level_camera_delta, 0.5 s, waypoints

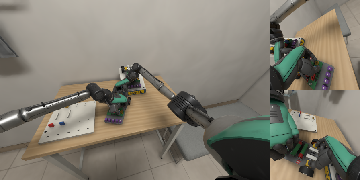R -84 445 471, -4 94 -33, -99 0 12, 37, tips 16 11 124, 15 83 126, 6 43 75, -10 40 66, -21 39 59. L -61 445 354, 0 100 1, -75 1 -66, 12, tips 16 -28 125, 15 -66 126, 7 -44 65, -10 -42 58, -21 -41 52. Base. Head -24 34. Camera 1346, 2 63 78, 100 -4 0

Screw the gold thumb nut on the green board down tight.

R501510499500500501497t498503500i500499500m500500500r500501500l500500500 L500500500499409499499t500500500i500500500m500501507r500501507l500501506 B500500500 E501500
